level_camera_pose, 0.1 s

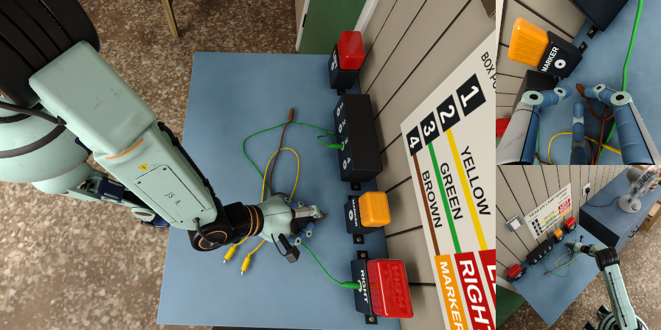R 144 598 126, 85 50 15, -49 86 -10, 23, tips 0 -20 146, 16 9 146, -17 10 146. Base. Camera 628, 0 92 39, 100 0 0
R536649281585550515451586490023t500500500i500500500m500500500 B500500500

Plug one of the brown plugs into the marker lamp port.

R537651282584550519451586487024t500500501i500501500m500501500
